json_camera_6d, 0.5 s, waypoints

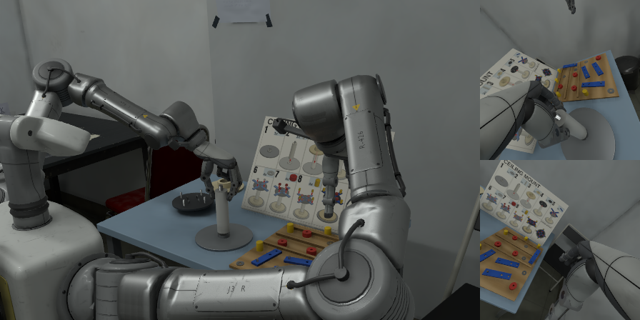R 200 78 931, 4 95 31, 68 -26 68, 104, tips 9 -10 133, 25 112 135, 7 113 135, -11 113 131. L -49 92 1277, 4 95 31, -100 1 9, 25, tips 15 -29 134, 25 -71 135, 6 -68 135, -11 -47 60. Base. Camera 611, -5 -95 -31
{"right": {"position": [0.200, 0.078, 0.931], "rotation": [-0.729, -0.183, 0.660, 0.683, -0.256, 0.684], "gripper": 0.104, "thumb": [0.009, -0.010, 0.133], "index": [0.025, 0.112, 0.135], "middle": [0.007, 0.113, 0.135], "ring": [-0.011, 0.113, 0.131]}, "left": {"position": [-0.049, 0.092, 1.277], "rotation": [-0.088, 0.308, -0.947, -0.995, 0.007, 0.095], "gripper": 0.025, "thumb": [0.015, -0.029, 0.134], "index": [0.025, -0.071, 0.135], "middle": [0.006, -0.068, 0.135], "ring": [-0.011, -0.047, 0.060]}, "base": [0.000, 0.000, 0.000]}

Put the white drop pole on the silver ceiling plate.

{"right": {"position": [0.200, 0.078, 0.931], "rotation": [-0.729, -0.181, 0.660, 0.683, -0.256, 0.684], "gripper": 0.104, "thumb": [0.009, -0.010, 0.133], "index": [0.025, 0.112, 0.135], "middle": [0.007, 0.113, 0.135], "ring": [-0.011, 0.113, 0.131]}, "left": {"position": [-0.048, 0.095, 1.276], "rotation": [-0.880, 0.169, -0.444, -0.474, -0.264, 0.840], "gripper": 0.010, "thumb": [0.016, -0.056, 0.125], "index": [0.023, -0.054, 0.130], "middle": [0.006, -0.057, 0.131], "ring": [-0.011, -0.047, 0.060]}, "base": [0.000, 0.000, 0.000]}
